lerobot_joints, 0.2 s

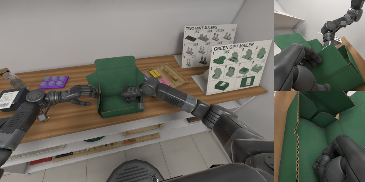R joints 43 32 -57 97 57 -51 -16, 483 -42 813, 15 8 -99, 45 88 14, 0, tips 21 44 80, 19 36 119, 6 43 75, -10 41 66, -22 39 60. L joints 35 41 -35 80 130 -68 -85, 466 141 901, 5 -70 -72, -5 71 -70, 52, tips 15 -13 125, 21 -80 126, 4 -81 125, -12 -82 122, -27 -83 109. Torso joints 298. Base. Head -12 48. Camera 85 -15 1385, 63 -14 -77, -21 -98 1
{"right_j1.pos": 43.5, "right_j2.pos": 32.0, "right_j3.pos": -56.6, "right_j4.pos": 97.4, "right_j5.pos": 56.8, "right_j6.pos": -51.4, "right_j7.pos": -15.6, "right_grip.pos": 0, "right_thumb_x.pos": 21.1, "right_thumb_y.pos": 44.5, "right_thumb_z.pos": 80.0, "right_index_x.pos": 19.5, "right_index_y.pos": 36.3, "right_index_z.pos": 118.7, "right_middle_x.pos": 6.1, "right_middle_y.pos": 43.4, "right_middle_z.pos": 74.7, "right_ring_x.pos": -9.9, "right_ring_y.pos": 40.6, "right_ring_z.pos": 66.2, "right_little_x.pos": -21.9, "right_little_y.pos": 38.7, "right_little_z.pos": 60.1, "left_j1.pos": 35.3, "left_j2.pos": 41.1, "left_j3.pos": -34.8, "left_j4.pos": 79.9, "left_j5.pos": 129.9, "left_j6.pos": -68.4, "left_j7.pos": -85.1, "left_grip.pos": 54, "left_thumb_x.pos": 15.3, "left_thumb_y.pos": -13.1, "left_thumb_z.pos": 124.5, "left_index_x.pos": 20.9, "left_index_y.pos": -79.8, "left_index_z.pos": 125.5, "left_middle_x.pos": 4.1, "left_middle_y.pos": -80.5, "left_middle_z.pos": 125.2, "left_ring_x.pos": -12.1, "left_ring_y.pos": -82.0, "left_ring_z.pos": 121.7, "left_little_x.pos": -27.5, "left_little_y.pos": -83.1, "left_little_z.pos": 109.0, "t1.pos": 298.1, "forward.pos": 0.0, "left.pos": 0.0, "turn_left.pos": 0.0, "pan.pos": -11.9, "tilt.pos": 48.0}

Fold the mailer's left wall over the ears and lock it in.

{"right_j1.pos": 42.8, "right_j2.pos": 32.0, "right_j3.pos": -56.9, "right_j4.pos": 96.9, "right_j5.pos": 56.5, "right_j6.pos": -50.9, "right_j7.pos": -15.8, "right_grip.pos": 0, "right_thumb_x.pos": 21.3, "right_thumb_y.pos": 43.7, "right_thumb_z.pos": 80.5, "right_index_x.pos": 17.4, "right_index_y.pos": 45.3, "right_index_z.pos": 122.7, "right_middle_x.pos": 6.1, "right_middle_y.pos": 43.4, "right_middle_z.pos": 74.7, "right_ring_x.pos": -9.8, "right_ring_y.pos": 40.4, "right_ring_z.pos": 66.8, "right_little_x.pos": -21.9, "right_little_y.pos": 38.7, "right_little_z.pos": 60.0, "left_j1.pos": 38.9, "left_j2.pos": 38.0, "left_j3.pos": -38.0, "left_j4.pos": 79.0, "left_j5.pos": 126.3, "left_j6.pos": -69.2, "left_j7.pos": -82.9, "left_grip.pos": 47, "left_thumb_x.pos": 15.3, "left_thumb_y.pos": -18.1, "left_thumb_z.pos": 124.5, "left_index_x.pos": 20.9, "left_index_y.pos": -76.8, "left_index_z.pos": 125.6, "left_middle_x.pos": 4.1, "left_middle_y.pos": -79.5, "left_middle_z.pos": 125.2, "left_ring_x.pos": -12.1, "left_ring_y.pos": -77.0, "left_ring_z.pos": 121.7, "left_little_x.pos": -27.5, "left_little_y.pos": -78.1, "left_little_z.pos": 109.0, "t1.pos": 297.7, "forward.pos": 0.1, "left.pos": 0.0, "turn_left.pos": 0.0, "pan.pos": -11.9, "tilt.pos": 48.0}
